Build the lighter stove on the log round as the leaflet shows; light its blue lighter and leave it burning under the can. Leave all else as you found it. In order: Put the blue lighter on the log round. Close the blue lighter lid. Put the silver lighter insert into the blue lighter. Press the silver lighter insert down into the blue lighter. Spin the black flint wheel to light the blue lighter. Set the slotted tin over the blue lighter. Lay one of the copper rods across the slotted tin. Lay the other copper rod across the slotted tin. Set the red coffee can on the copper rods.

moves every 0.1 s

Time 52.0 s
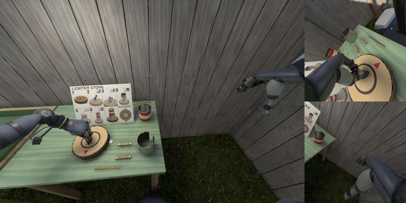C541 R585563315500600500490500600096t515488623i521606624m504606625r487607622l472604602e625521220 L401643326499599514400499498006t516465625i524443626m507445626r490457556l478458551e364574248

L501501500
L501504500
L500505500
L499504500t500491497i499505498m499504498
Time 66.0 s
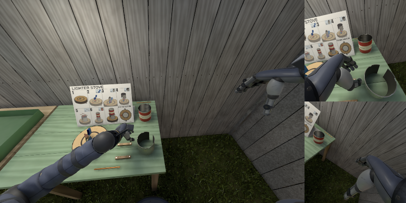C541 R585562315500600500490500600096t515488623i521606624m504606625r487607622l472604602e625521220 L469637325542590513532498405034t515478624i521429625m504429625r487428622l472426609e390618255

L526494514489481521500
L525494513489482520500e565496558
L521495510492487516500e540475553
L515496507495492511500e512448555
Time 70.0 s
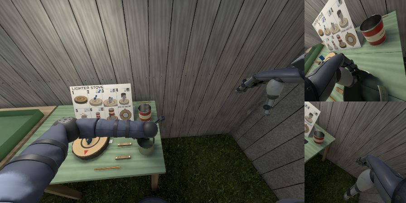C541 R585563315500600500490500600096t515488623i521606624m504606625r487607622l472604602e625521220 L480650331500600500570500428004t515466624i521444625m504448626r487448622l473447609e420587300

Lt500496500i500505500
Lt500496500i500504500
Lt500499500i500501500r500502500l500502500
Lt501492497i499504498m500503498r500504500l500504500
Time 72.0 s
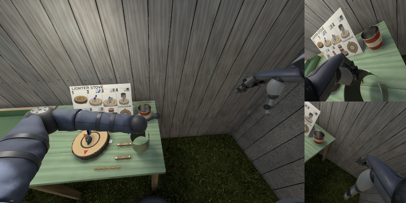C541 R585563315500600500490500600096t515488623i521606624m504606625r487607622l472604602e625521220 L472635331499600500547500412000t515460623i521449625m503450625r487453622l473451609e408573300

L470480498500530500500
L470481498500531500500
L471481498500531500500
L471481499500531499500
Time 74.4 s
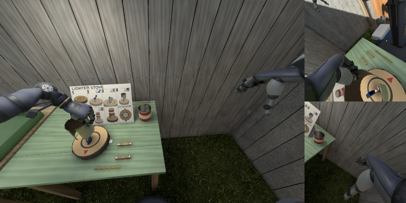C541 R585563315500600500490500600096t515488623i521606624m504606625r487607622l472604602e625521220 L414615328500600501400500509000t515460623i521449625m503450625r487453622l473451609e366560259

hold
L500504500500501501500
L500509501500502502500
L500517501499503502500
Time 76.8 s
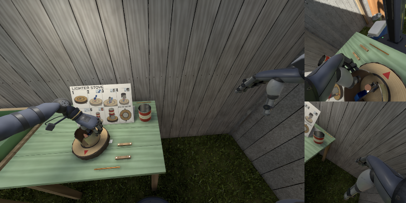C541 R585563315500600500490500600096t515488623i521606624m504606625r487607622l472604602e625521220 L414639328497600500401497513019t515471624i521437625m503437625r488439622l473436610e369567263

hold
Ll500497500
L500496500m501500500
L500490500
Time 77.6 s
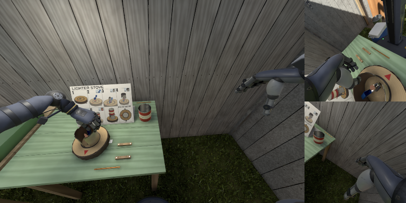C541 R585563315500600500490500600096t515488623i521606624m504606625r487607622l472604602e625521220 L414626328497600501401497513023t515472624i521434625m504434625r488433622l473431610e368564262

L500486500
L500494500
hold
hold
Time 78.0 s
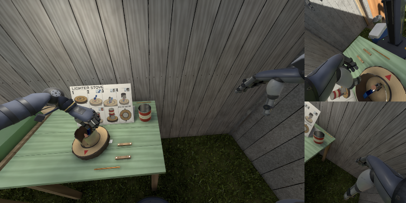C541 R585563315500600500490500600096t515488623i521606624m504606625r487607622l472604602e625521220 L414623328497600500401497513023t515472624i521434625m504434625r488433622l473431610e368563261

hold
B500500502
B500500509
B500500519
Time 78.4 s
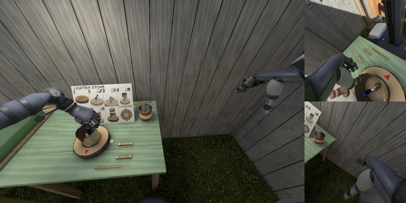C541 R585563315500600500490500600096t515488623i521606624m504606625r487607622l472604602e625521219 L414623328497600500401497513023t515472624i521434625m504434625r488433622l473431610e368563262

B500500530
L498500500 B500500539
R498500500 L498500499 B500500547
B500500555
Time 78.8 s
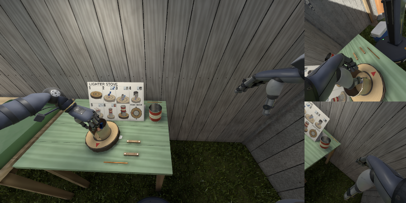C541 R585563315500600500490500600096t515488623i521606624m504606625r487607622l472604602e625521220 L414623328497600500401497513023t515472624i521434625m504434625r488433622l473431610e368563261

R499500501 B500500562
B500500568
B500500573
L499500499 B500500577
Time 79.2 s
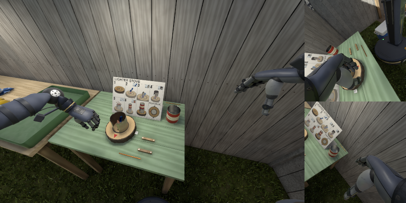C541 R584563316500600500490500599096t515488623i521606624m504606625r487607622l472604602e625521217 L414623328497600500401497513023t515472624i521434625m504434625r488433622l473431610e369563265

L499500499 B500500580
B500500581
B500500581
L500500500 B500500580
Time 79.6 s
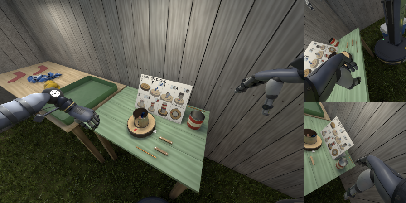C541 R584563316500600500490500600096t515488623i521606624m504606625r487607622l472604602e625521217 L413624328497600500401497513023t515472624i521434625m504434625r488433622l473431610e369563265

B500500577
B500500573
B500500569
B500500563
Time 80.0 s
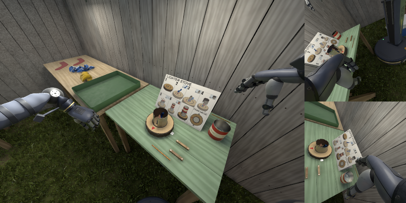C541 R584563316500600500490500600096t515488623i521606624m504606625r487607622l472604602e625521218 L413624328497600500401497513023t515472624i521434625m504434625r488433622l473431610e369563264

B500500556
L501500500 B500500548
R501500499 B500500539
B500500530
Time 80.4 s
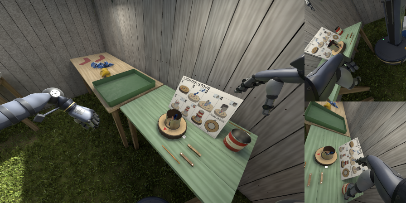C541 R585563316500600500490500600096t515488623i521606624m504606625r487607622l472604602e625521219 L414624328497600500401497513023t515472624i521434625m504434625r488433622l473431610e368563262

L501499500 B500500520
L501499501e500497500 B500500510
R502500499 L502500501e501496502
hold
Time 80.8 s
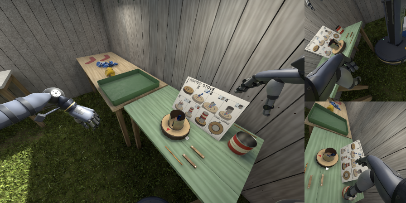C541 R585563315500600500490500600096t515488623i521606624m504606625r487607622l472604602e625522220 L414624328497600500401497513023t515472624i521434625m504434625r488433622l473431610e368562261

hold
R499500500
L499500500
hold
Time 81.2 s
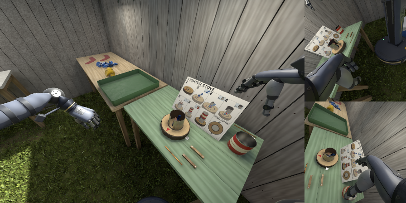C541 R585563315500600500490500600096t515488623i521606624m504606625r487607622l472604602e625521220 L414624328497600500401497513023t515472624i521434625m504434625r488433622l473431610e368562261

hold
hold
Rm500498500
Ri498500500m500481499r500489501l500498501
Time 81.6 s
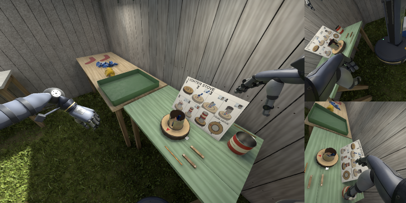C541 R585563315500600500490500600096t515488623i521606624m504606625r487607622l472604602e625521220 L414624328497600500401497513023t515472624i521434625m504434625r488433622l473431610e368562261

Ri496500500m500456485r500458494l502476507
Ri495500500m502444462r502436467l506446496
Rm502457456r503448447l507438468
Ri498500500m502481468r502476454l504461454
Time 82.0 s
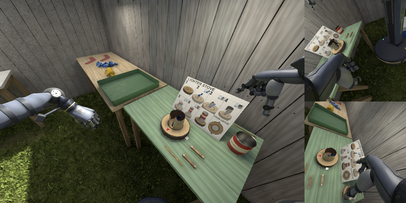C541 R585563315500600500490500600072t515488623i516604624m506545586r490540581l478542588e625521220 L414624328497600500401497513023t515472624i521434625m504434625r488433622l473431610e368562261

Rr501496475l502487462
Rm500499494r500500493l500501483
Rt500501500i499499500m500500495r500500497l501500495
R503502500500501500500t500509501i499491501l501500498
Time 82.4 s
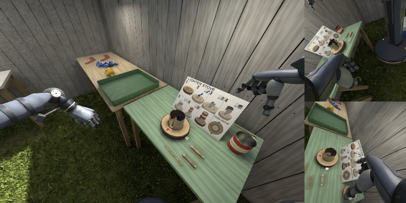C541 R585563315500600500490500600070t515489623i515604624m506544575r490540567l479539561e625521220 L414624328497600500401497513023t515472624i521434625m504434625r488433622l473431610e368562261

R508506500500503500500t500512501i500489501r500500499
R516514499500506500500t500514500i500485497l500500499
R525521499500509500500t500512494i500487490
R533527499500512500500t500513487i501485483
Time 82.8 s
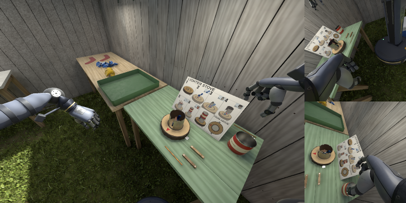C541 R591569315500600500498500600046t515504623i515587622m506544574r490540566l479539560e625522217 L414624328497600500401497513023t515472624i521434625m504434625r488433622l473431610e368562261

R539532500500515500500t500512484i501489486
R541534500500516499500t501510487i502490492
R542535499500516499500t501513493i501490498
R542535499500516499500i500495500
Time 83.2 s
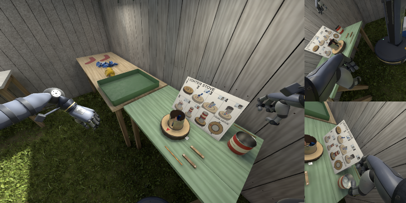C541 R609583315499600500521500598025t516518607i517573608m506544574r490540566l479539560e624522214 L414624328497600500401497513023t515472624i521434625m504434625r488433622l473431610e368562261

R542535499500516499500t500504499i500495500
R542534500500516499500
R542535500500516500500t500499500
R542535501500515499500
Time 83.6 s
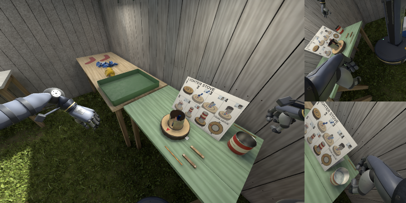C541 R629600315499600500546501589018t516523606i517568608m506544574r490540566l479539560e625523218 L414624328497600500401497513023t515472624i521434625m504434625r488433622l473431610e368562261

R542534502500515499500t501503500
R541532507500514499500t500501500i500498499
R539531514501513499500t500504499i501494498m500500498r500501498l500500498
R538530520500512499500t500501500i500498500m501500500r500500499l501500500
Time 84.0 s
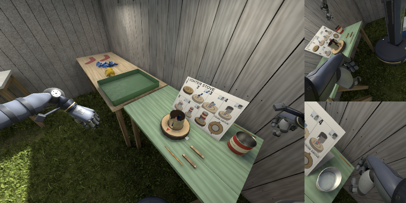C541 R646614320500600500563500578013t517526606i518565607m506544573r490540565l478539559e630530226 L414624328497600500401497513023t515472624i521434625m504434625r488433622l473431610e368562262

R537528526500511500500t501506499i501495499m500500498r500501498l501500498
R536527528500510499500t500500501i499503501m500500501r500500501l500500501
R535527528501509499500l500500501
R532530525501508499500t500498501i499504501
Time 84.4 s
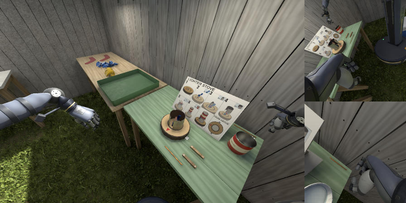C541 R662626331499600500573500568013t517527606i517567608m506543574r490540566l479539559e635545238 L414624328497600500401497513023t515472624i521434625m504434625r488433622l473431610e368562261

R527532522500507499500
R520536516500505499500
R513539511
R508539507
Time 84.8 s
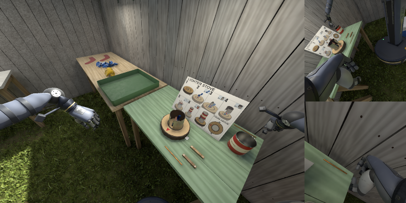C541 R669642337500600499577501564014t517527607i517567608m506544574r490540566l479539560e636561248 L414624328497600500401497513023t515472624i521434625m504434625r488433622l473431610e368562261

R505535505
R504527504
R503518502
R501509501
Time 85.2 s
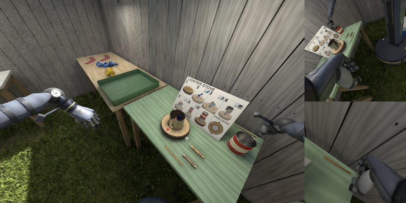C541 R671653338500600500577500564014t517527607i517568608m506544574r490540566l479539560e635569252 L414624328497600500401497513023t515472624i521434625m504434625r488433622l473431610e368562261

R500503500
hold
hold
hold
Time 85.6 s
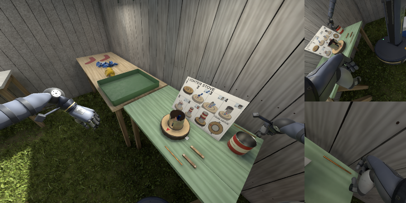C541 R671653339500600500577500564014t517527607i517567608m506544574r490540566l479539560e635570252 L414624328497600500401497513023t515472624i521434625m504434625r488433622l473431610e368562261

R499502505t500502500i500499500
R498505510t500503499i500497499r500500499l500500499
R496508517500501501500t500503500i500497500r500499500l501500500
R495511522t500501499i500498499r500500499l500500499
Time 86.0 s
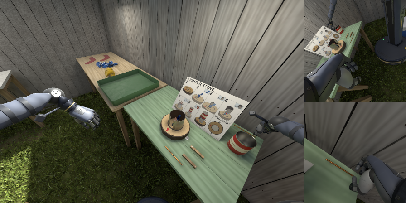C541 R670656344499600500577501563010t517529606i517565608m506543574r490540566l479539559e633574255 L414624328497600500401497513023t515472624i521434625m504434625r488433622l473431610e368562262

R494514522t500501500i500499500r500500501l500500501
R493515519i500498499r500501500l500501500
R493516516i500500501l500500501
R493516513
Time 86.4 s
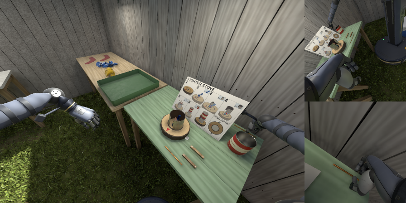C541 R667663352499600500577501563009t517530606i518565608m506543574r490541566l479539560e629583263 L414624328497600500401497513023t515472624i521434625m504434625r488433622l473431610e368562261

R496516508t500499500
R498514504
R499512501
R500510500
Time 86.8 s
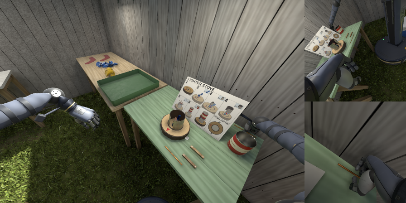C541 R666669353499600500578501563010t517529606i518565608m506543574r490541566l478539560e626588267 L414624328497600500401497513023t515472624i521434625m504434625r488433622l473431610e368562261

R500507499
R500504500
hold
hold
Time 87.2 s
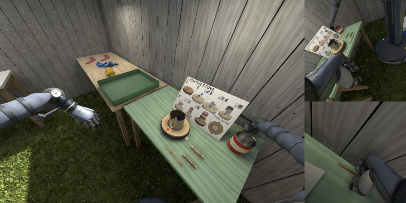C541 R667669354500600500578500563010t517529606i518564607m506543574r490541566l478539560e625589267 L414624328497600500401497513023t515472624i521434625m504434625r488433622l473431610e368562262

Rt500504500i500497501
Rt500505500i500496501
R499504499i500496501
Ri500496500
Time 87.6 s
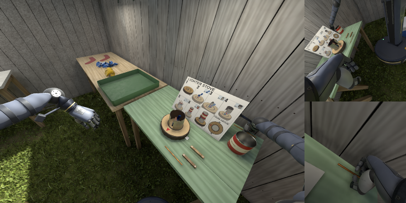C541 R667669354500600501578500563004t517534606i518561607m506543574r490541566l478539560e625589267 L414624328497600500401497513023t515472624i521434625m504434625r488433622l473431610e368562262

Ri500496500
Rt500501500i500496500
Rt500502500i500496501
Rt500503500i500496501
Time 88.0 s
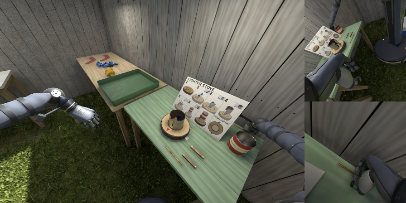C541 R667669354500600501578500563000t517535606i518558607m506543574r490541566l478539560e625589267 L414624328497600500401497513023t515472624i521434625m504434625r488433622l473431610e368562262

Ri500496501
Rt500503500i500496501
Ri500496500
Rt500502500i500496500
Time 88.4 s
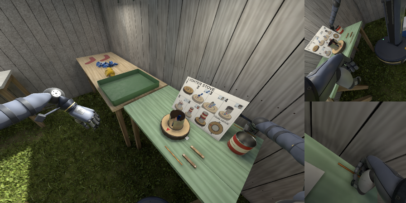C541 R667669354500600501578500563000t517538606i519555608m506543574r490541566l478539560e625589267 L414624328497600500401497513023t515472624i521434625m504434625r488433622l473431610e368562262

Rt500499499i500499499l501500499
Rt501502498i501497498m500500498r500500498l501500498
Rt501503498i501496498m500500497r500500497l501500497
Rt501504498m500500497
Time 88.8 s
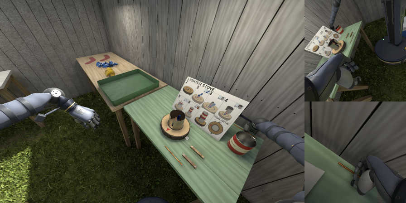C541 R667670354500600500578500563000t518538605i519554606m506544572r490541564l479539558e625589267 L414624328497600500401497513023t515472624i521434625m504434625r488433622l473431610e368562262

Rm500500497r500500497l501500497
Ri500496499m500500497r500500497
Rm500500497l501500497
Rm500500497r500500497
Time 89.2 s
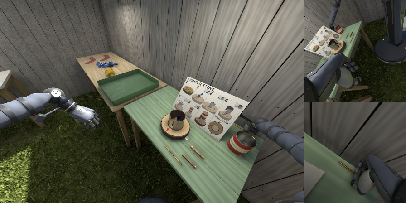C541 R667669354500600500578500563000t518538605i519554607m506544568r490540561l480539555e625589267 L414624328497600500401497513023t515472624i521434625m504434625r488433622l473431610e368562262

Rt500504498m500500497l500500498
hold
R499502499m500500497r500501497l500501498
R499501499
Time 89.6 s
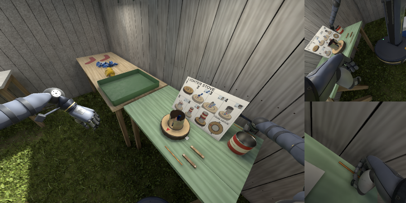C541 R666669354500600500578500563000t518538605i519554607m506544565r491540559l479539553e625589267 L414624328497600500401497513023t515472624i521434625m504434625r488433622l473431610e368562262

R499499500
R499496499i501495498m500501498r499501499l500501499
R501492498
R503488495
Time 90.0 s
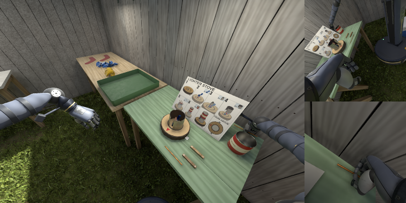C541 R666668353499600500578500563000t517538606i519554608m506544563r490542557l479541551e626588266 L414624328497600500401497513023t515472624i521434625m504434625r488433622l473431610e368562261

R506485491t501505498r500502499l500501500
R510483486
R511479482
R511474480
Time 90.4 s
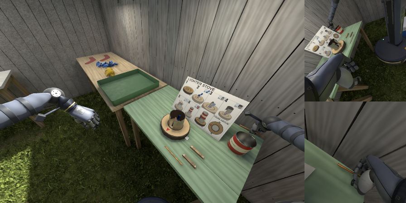C541 R670660348500600500578500563000t518538606i519554608m506545562r490543556l478542551e630581260 L414624328497600500401497513023t515472624i521434625m504434625r488433622l473431610e368562261

R508468479
R503463480
R498458483
R493455486
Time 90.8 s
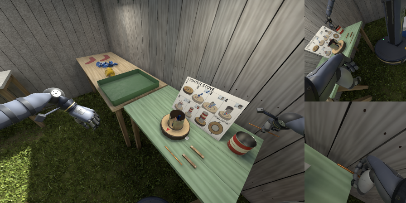C541 R671642339500600500578500563000t518538606i519554608m506545562r490543556l478542551e635566251 L414624328497600500401497513023t515472624i521434625m504434625r488433622l473431610e368562261

R486456486
R479462484
R471472481e499467478
R464481477
